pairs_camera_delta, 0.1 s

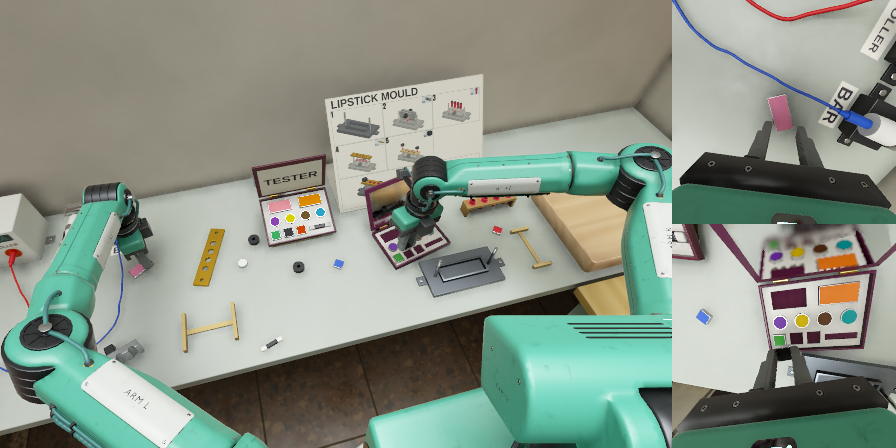R 169 45 994, -10 65 75, 85 -34 40, 21. L -467 80 1016, 0 61 79, -47 -70 54, 36. Base. Camera 886, 0 -61 -80

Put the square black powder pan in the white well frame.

R: position x=+15 y=+7 z=+23 rotation rx=-0.1 ry=+1.8 rz=+2.5 grip=-4 | L: position x=-3 y=+1 z=-3 rotation rx=+0.0 ry=+11.0 rz=+14.4 grip=+36 | base forward=+0 left=+0 turn_left=+0.0
